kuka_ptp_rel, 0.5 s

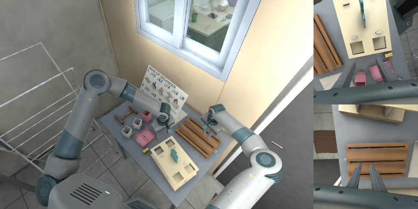R joints 104 32 -118 81 105 -72 75, 703 -239 119, 1 0 -100, 52 86 0, 27. L joints 120 8 -128 102 118 -55 130, 560 7 156, 0 0 -100, -82 57 0, 68. Torso joints 735. Base. Camera 111 -179 1088, 55 27 -79, 43 -90 -2

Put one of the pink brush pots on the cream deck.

R: PTP_REL {A1 0.13, A2 0.20, A3 -0.02, A4 0.34, A5 -0.06, A6 0.05, A7 0.14}
L: PTP_REL {A1 -7.85, A2 5.87, A3 2.76, A4 -13.80, A5 -2.90, A6 -7.52, A7 -19.10}
L: GRIP(67.5)
